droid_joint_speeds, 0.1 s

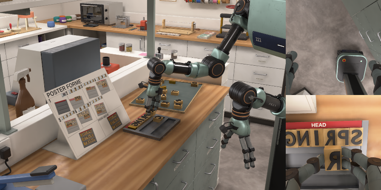R joints 26 3 77 -2 -99 140, 570 -280 66, 7 -8 -99, -79 -62 0, 25, tips 0 -22 145, 12 21 147, -12 20 147. L joints 17 8 96 8 -114 91, 497 282 107, 0 0 -100, 0 -100 0, 126, tips 0 75 145, 12 -74 147, -12 -74 147. Torso joints 846. Base. Camera 1261 1152 760, -38 -85 -36, -91 41 0

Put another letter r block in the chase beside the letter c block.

[0.11, -0.27, -0.19, -0.27, 0.09, 0.14, 0.91, 0.000, 0.000, 0.000, 0.000, 0.000, 0.000, 0.000, 0.000, 0.000, 0.00, 0.00, 0.00, 0.00, 0.00, 0.00, 0.00, 0.000, 0.000, 0.000, 0.000, 0.000, 0.000, 0.000, 0.000, 0.000, 0.000, 0.000, 0.000, 0.00]
